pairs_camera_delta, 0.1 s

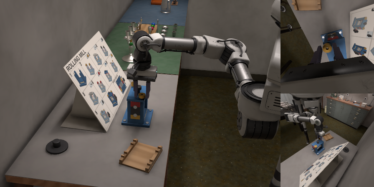R 7 4 1295, -1 87 49, -98 -11 18, 35. Base. Camera 788, 1 -87 -49

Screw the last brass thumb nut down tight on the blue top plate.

position x=+0 y=+0 z=+0 rotation rx=-0.4 ry=-24.5 rz=-13.5 | base forward=+0 left=+0 turn_left=+0.0
